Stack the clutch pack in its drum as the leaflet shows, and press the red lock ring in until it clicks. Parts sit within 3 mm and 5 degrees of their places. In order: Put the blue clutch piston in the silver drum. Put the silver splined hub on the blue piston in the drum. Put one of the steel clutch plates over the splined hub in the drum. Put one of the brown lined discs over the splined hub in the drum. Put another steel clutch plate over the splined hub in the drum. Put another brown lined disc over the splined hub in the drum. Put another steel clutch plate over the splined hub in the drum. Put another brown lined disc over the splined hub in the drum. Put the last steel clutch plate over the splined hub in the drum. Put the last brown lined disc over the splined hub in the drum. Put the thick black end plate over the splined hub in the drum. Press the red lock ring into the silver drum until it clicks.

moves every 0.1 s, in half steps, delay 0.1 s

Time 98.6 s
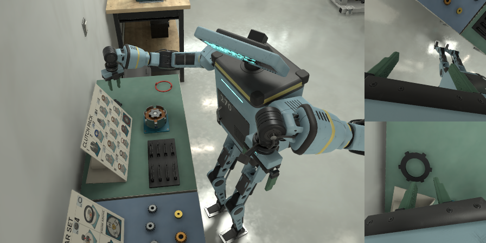C545 R403777583496600497581505559039e478741600 L558698383500600499457500590110e632664388

R491522495503468500500
R489526494503464500500
R489526494501464498500
R488524496501466498500
R490524497503466500500
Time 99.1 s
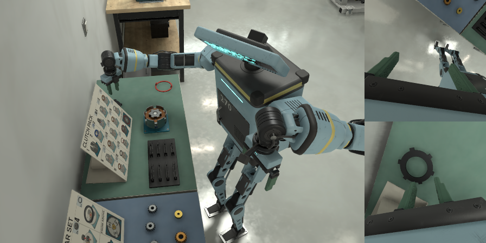C545 R400783581498600498561503579039e476741597 L558698383500600499457501590110e632664388

R488524496502464501500
R489524494500464500500
R488524496501466498500
R490526497503466500500
R489526494503466500500
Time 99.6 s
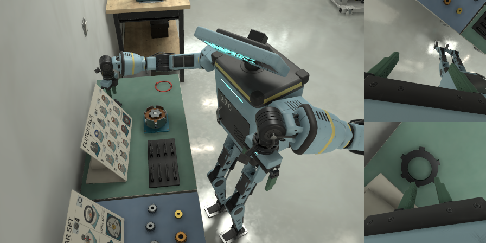C545 R398789580499600498535502594039e474741592 L558698383500600499457501590110e632664388

R488524496503466500500
R488524496503464500500
R490524497503466500500
R492520497500474500500
R495512496500482500500
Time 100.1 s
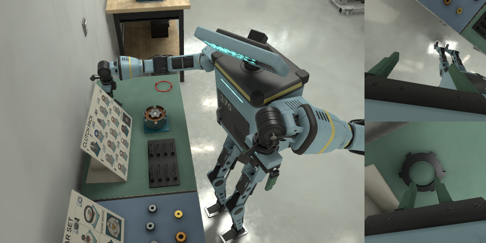C545 R395796579500600500499500600039e471740586 L558698383500600499457501590110e632664388

R496506499500490500500
hold
R500500500
hold
R500502500
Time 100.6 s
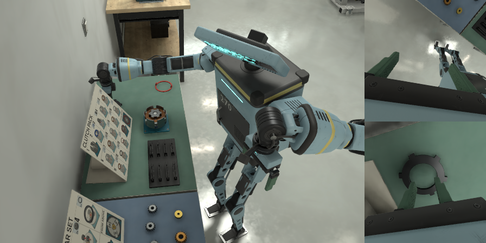C545 R394798579500600500490500600039e470740584 L558698383500600499457501590110e632664388

R500512497
R501522496
R502532494
R499534494
R500530497
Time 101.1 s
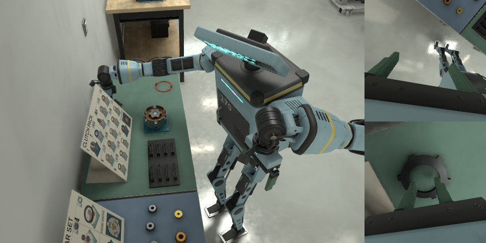C545 R394803578500600500491500600039e470741583 L558698383500600499457500590110e632664388

R498522499502500501500
R500512500
R500504500499500502523
hold
R500498500500500500500
